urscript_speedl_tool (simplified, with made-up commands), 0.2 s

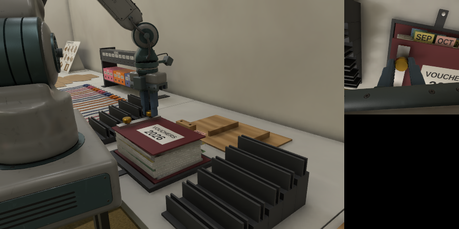R -78 246 792, 0 100 0, 77 0 -63, 24. Base. Camera 364, -1 31 95, 100 5 0

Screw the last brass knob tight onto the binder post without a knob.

speedl(in_tool([0.000, 0.000, 0.000, 0.01, -0.02, 0.16]), a=5)
rq_move(255)
set_base([0.000, 0.000, 0.00])
